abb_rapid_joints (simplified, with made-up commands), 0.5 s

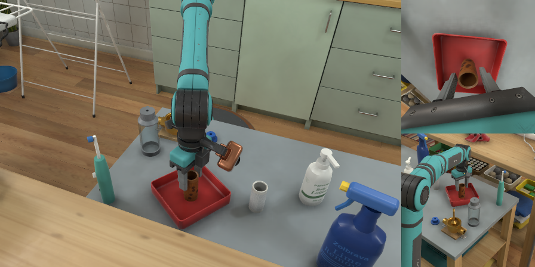R joints -39 9 98 0 73 -54, 590 427 74, 0 0 -100, -100 -5 0, 52. Camera 1043 818 713, -61 -49 -63, -64 77 2
MoveAbsJ [-39.0,9.1,97.7,-0.3,73.0,-53.8], v10, fine, tool0;
g_MoveTo 51.8;

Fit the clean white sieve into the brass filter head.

MoveAbsJ [-39.0,8.9,96.8,-0.3,74.1,-53.8], v10, fine, tool0;
g_MoveTo 63.8;
